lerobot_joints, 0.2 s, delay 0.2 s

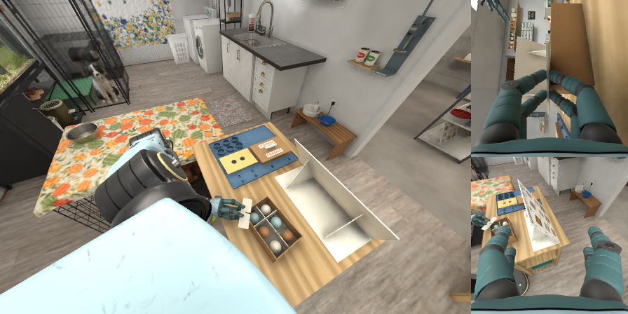R joints 12 41 22 113 -87 90 -127, 476 -286 392, 47 73 -49, 84 -55 -2, 112, tips 19 -66 131, 19 66 131, -19 66 131, -19 -66 131. L joints 22 67 -108 86 49 75 -8, 275 247 75, 65 -76 0, -1 -1 -100, 0, tips 19 5 129, 19 -10 131, -19 -10 131, -19 6 130. Torso joints 849. Base. Head 52 49. Camera 101 61 706, 41 52 -75, 78 -62 0
{"right_j1.pos": 11.8, "right_j2.pos": 40.9, "right_j3.pos": 22.4, "right_j4.pos": 112.7, "right_j5.pos": -87.0, "right_j6.pos": 90.2, "right_j7.pos": -127.4, "right_grip.pos": 100, "right_thumb_x.pos": 18.6, "right_thumb_y.pos": -65.9, "right_thumb_z.pos": 131.2, "right_index_x.pos": 18.6, "right_index_y.pos": 65.7, "right_index_z.pos": 131.2, "right_middle_x.pos": -18.6, "right_middle_y.pos": 65.7, "right_middle_z.pos": 131.2, "right_ring_x.pos": -18.6, "right_ring_y.pos": -65.7, "right_ring_z.pos": 131.2, "left_j1.pos": 21.9, "left_j2.pos": 67.3, "left_j3.pos": -107.7, "left_j4.pos": 85.6, "left_j5.pos": 48.9, "left_j6.pos": 75.0, "left_j7.pos": -8.4, "left_grip.pos": 0, "left_thumb_x.pos": 18.5, "left_thumb_y.pos": 5.1, "left_thumb_z.pos": 129.3, "left_index_x.pos": 18.6, "left_index_y.pos": -10.3, "left_index_z.pos": 131.2, "left_middle_x.pos": -18.6, "left_middle_y.pos": -9.9, "left_middle_z.pos": 131.0, "left_ring_x.pos": -18.6, "left_ring_y.pos": 5.9, "left_ring_z.pos": 129.9, "t1.pos": 848.8, "forward.pos": 0.0, "left.pos": 0.0, "turn_left.pos": 0.0, "pan.pos": 51.5, "tilt.pos": 48.8}

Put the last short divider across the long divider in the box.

{"right_j1.pos": 11.7, "right_j2.pos": 40.9, "right_j3.pos": 22.4, "right_j4.pos": 112.7, "right_j5.pos": -87.0, "right_j6.pos": 90.2, "right_j7.pos": -127.5, "right_grip.pos": 100, "right_thumb_x.pos": 18.6, "right_thumb_y.pos": -65.8, "right_thumb_z.pos": 131.2, "right_index_x.pos": 18.6, "right_index_y.pos": 65.7, "right_index_z.pos": 131.2, "right_middle_x.pos": -18.6, "right_middle_y.pos": 65.7, "right_middle_z.pos": 131.2, "right_ring_x.pos": -18.6, "right_ring_y.pos": -65.7, "right_ring_z.pos": 131.2, "left_j1.pos": 23.6, "left_j2.pos": 74.3, "left_j3.pos": -107.6, "left_j4.pos": 95.3, "left_j5.pos": 48.5, "left_j6.pos": 67.3, "left_j7.pos": -11.3, "left_grip.pos": 0, "left_thumb_x.pos": 18.5, "left_thumb_y.pos": 0.9, "left_thumb_z.pos": 127.1, "left_index_x.pos": 18.6, "left_index_y.pos": -6.0, "left_index_z.pos": 129.7, "left_middle_x.pos": -18.6, "left_middle_y.pos": -6.1, "left_middle_z.pos": 129.5, "left_ring_x.pos": -18.6, "left_ring_y.pos": 1.5, "left_ring_z.pos": 128.1, "t1.pos": 848.8, "forward.pos": 0.0, "left.pos": 0.0, "turn_left.pos": 0.0, "pan.pos": 51.5, "tilt.pos": 48.8}
